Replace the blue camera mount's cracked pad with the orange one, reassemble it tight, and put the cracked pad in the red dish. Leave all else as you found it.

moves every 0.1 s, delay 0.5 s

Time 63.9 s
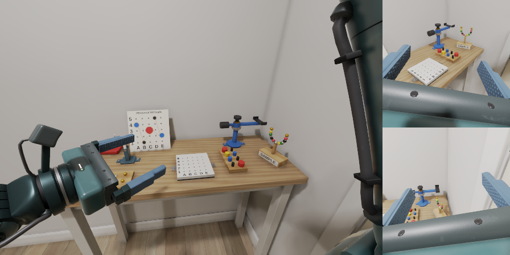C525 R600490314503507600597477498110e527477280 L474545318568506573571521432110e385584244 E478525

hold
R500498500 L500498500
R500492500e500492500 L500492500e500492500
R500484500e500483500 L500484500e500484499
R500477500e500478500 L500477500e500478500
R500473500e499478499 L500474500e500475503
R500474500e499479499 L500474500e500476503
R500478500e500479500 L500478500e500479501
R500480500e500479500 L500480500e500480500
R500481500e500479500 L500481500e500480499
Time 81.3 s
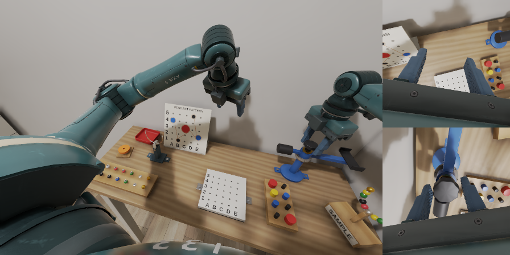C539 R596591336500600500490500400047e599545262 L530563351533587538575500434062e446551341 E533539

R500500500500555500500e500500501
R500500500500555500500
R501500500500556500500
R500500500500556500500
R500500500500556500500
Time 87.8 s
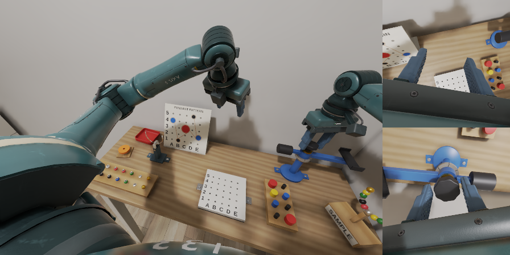C539 R596591336500600500401500516047e598547262 L530563351533587538575500434062e446551341 E533539

R500500500500556500500
R500500499500555500500
R500499500500554500500
R500500500500555500500e500501500
R499501500500555500500
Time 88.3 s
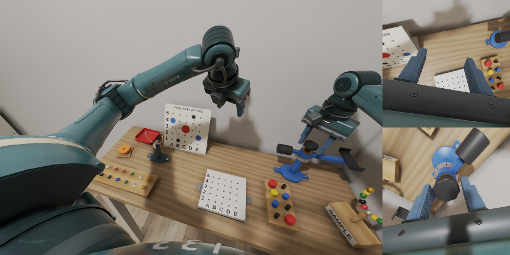C539 R596591336500600500453500588047e598548262 L530563351533587538575500434062e446551341 E533539

R500500500500552500484
R500500500500535500500
R500500500500513500500
R500500500500482500500
R500500500500457500500
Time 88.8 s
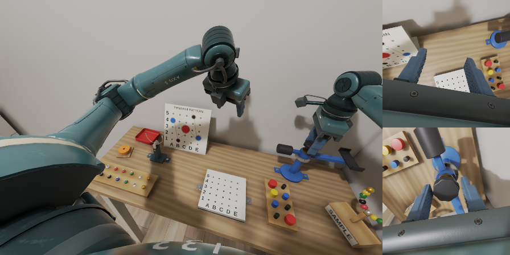C539 R596591336500600500559500581047e598550262 L530563351533587538575500434062e446551341 E533539

R500500500500446500500
R500500500500444500490e502494500
R500500500500444500500
R500500500500443500500
R500500500500443500500
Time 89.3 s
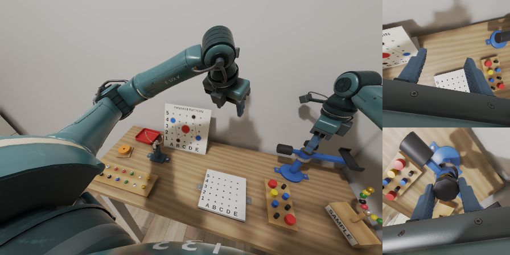C539 R596591336500600500560500580038e597551262 L530563351533587538575500434062e446551341 E533539

R500500500500443500500
R500500499500443500500e503494497
R500500499500444500500
R500500499500444500500
R500500499500443500500
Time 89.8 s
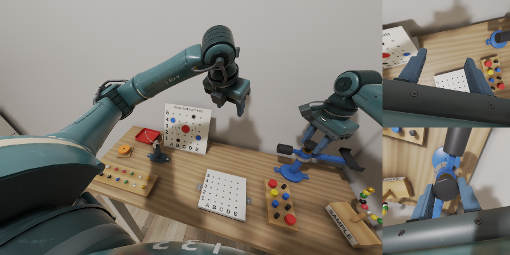C539 R596591336500600500461500592038e598548262 L530563351533587537575500434062e446551341 E533539

R500500499500443500500
R501500499500443500500
R501500499500443500500
R501500499500444500500e502496499
R501500499500444500500
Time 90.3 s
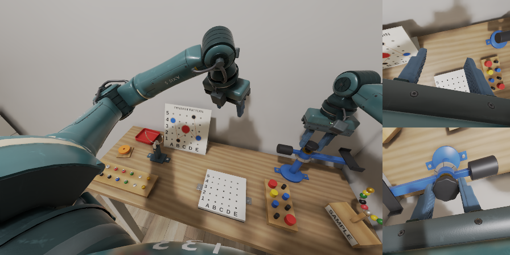C539 R596591337500600500401500513038e598547262 L530563351533587537575500434062e446551341 E533539

R501500499500444500500
R502500499500444500500
R502500499500443500500
R502500499500444500500e502496499
R502500500500443500500
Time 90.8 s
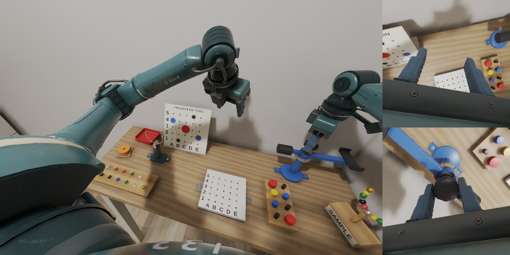C539 R596591337500600500439500421038e599545262 L530563351533587538575500434062e446551341 E533539

R502500500500443500500
R502500500500448500500
R502500500500467500500
hold
R501500500500498500500
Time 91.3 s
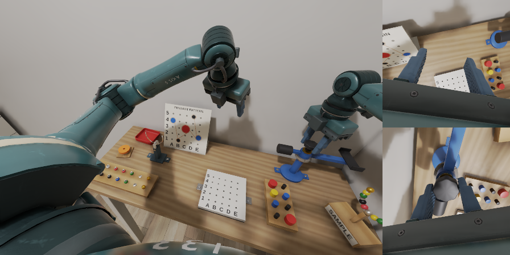C539 R596591336500600500538500408038e599544262 L530563351533587538575500434062e446551341 E533539

hold
R501500501500501500510
R501500501500503500508
R501500500500509500500
R500500500500526500500
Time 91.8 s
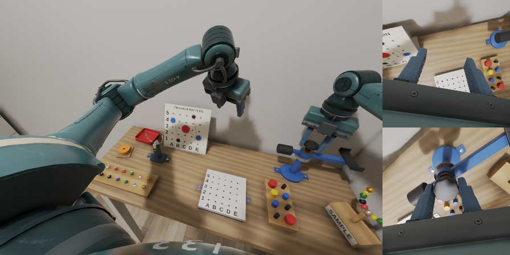C539 R596591336500600500578500438038e599544261 L530563351533587538575500434062e446551341 E533539

R500500500500545500500e501498498
R500500500500554500500
R500499500500555500500
R500500500500555500500
R500501500500555500500
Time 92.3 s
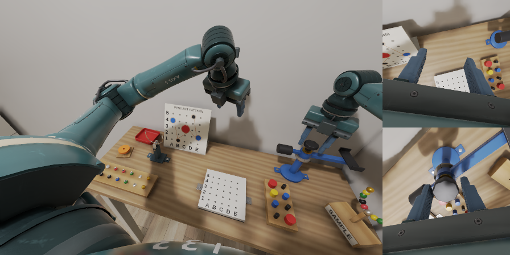C539 R596591336500600500566500425046e599545261 L530563351533587538575500434062e446551341 E533539

R500500500500555500500
R500500500500555500500e500500500
R499500500500555500500
R500500500500555500500
R500500500500556501500
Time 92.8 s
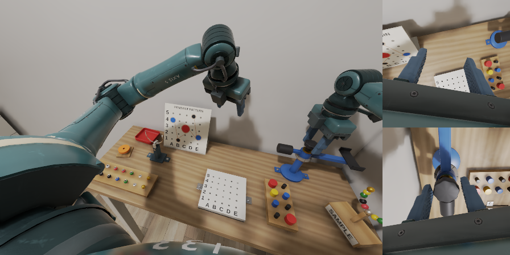C539 R596590336500600500472500404046e599545261 L530563351533587538575500434062e446551341 E533539

R500500500500556501500
R500500500500555500500e500499501
R500500500500555500500
R501500500500555500500
R500501500500555500500
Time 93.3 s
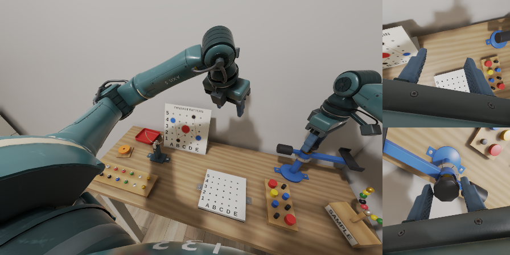C539 R596591336500600500403500475046e599547262 L530563351533587538575500434062e446551341 E533539

R500500500500556500500
R500500500500556500500
R500500500500555501500e499502501
R500500500500555501500
R500500500500555500500
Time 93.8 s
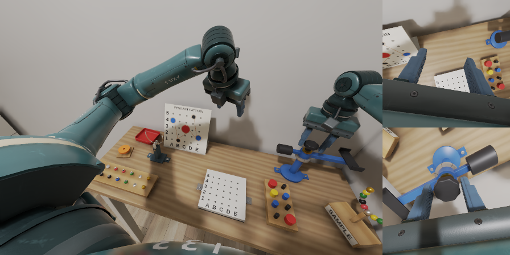C539 R596591336500600500428500569046e598548262 L530563351533587538575500434062e446551341 E533539

R499500500500556500500
R499500500500555500500e499502502
R500500500500552500484
R500500500500535500500
R500500500500513500500
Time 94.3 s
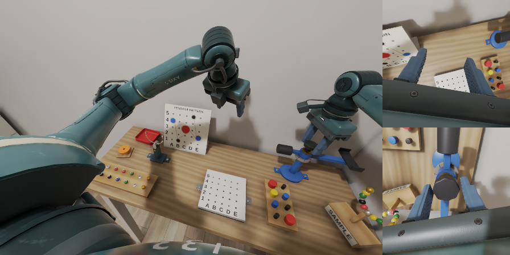C539 R596591336500600500522500598046e598550262 L530564351533587538575500434062e446552341 E533539

R500500500500482500500
R500500500500457500500
R500500500500445500500e502494500
R500500500500443500500
R500500500500444500500
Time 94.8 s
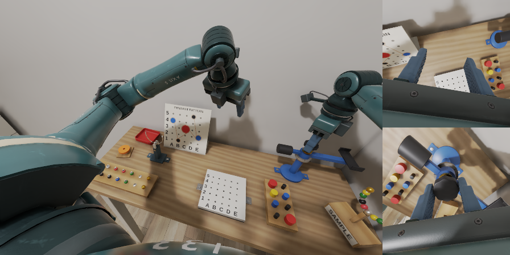C539 R596591336500600500580500559038e597551262 L530563351533587538575500434062e446551341 E533539

R500500500500444500500
R500500500500443500500
R500500500500444500500e502495498
R500500499500444500500
R500500499500443500500
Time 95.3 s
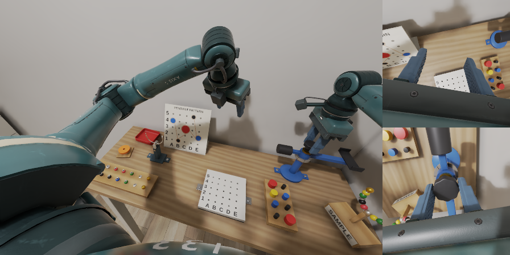C539 R596591336500600500501500600038e598549262 L530564351533587538575500434062e446552341 E533539

R500500499500443500500
R500500499500444500500
R500500499500444500500e502496498
R501500499500443500500
R501500499500443500500
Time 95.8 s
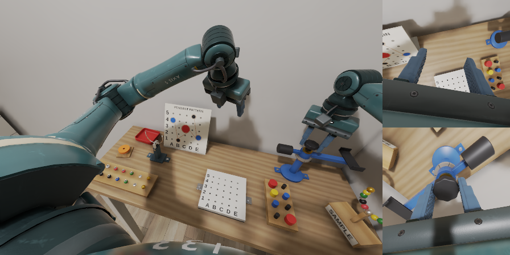C539 R596590336500600500414500551038e598547262 L530563351533587537575500434062e446551341 E533539

R501500499500443500500
R501500499500444500500
R501500499500444500500e502496498
R501500499500444500500
R502500499500444500500
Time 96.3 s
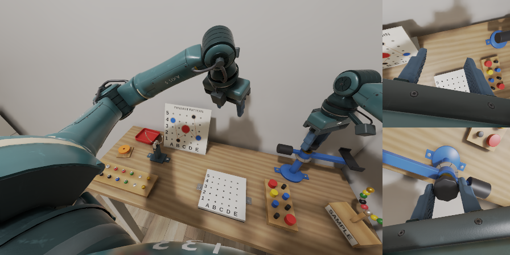C539 R596590337500600500413500451038e599546262 L530563351533587538575500434062e446551341 E533539

R502500499500444500500
R502500500500444500500
R502500500500443500500
R502500500501447500500e502496500
R501500500501467500500
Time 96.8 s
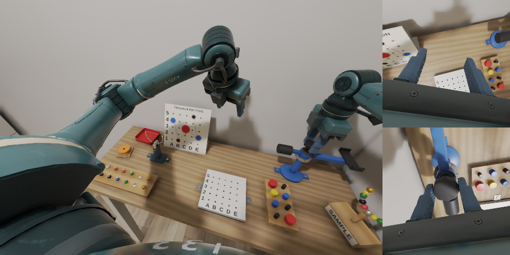C539 R596590336500600500498500400038e599545262 L530563351533587538575500434062e446551341 E533539

hold
R501500501500498500500
hold
hold
R501500500501503500510
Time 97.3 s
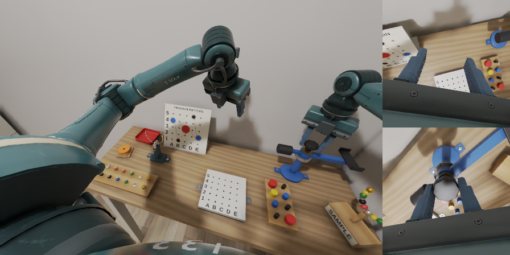C539 R596591336500600500577500437038e599544261 L530563351533587538575500434062e446551341 E533539

R501500500501509500508
R500500500500526500500
R500500501500544500500
R500500501500554500500
R500500500500556500500e500500500
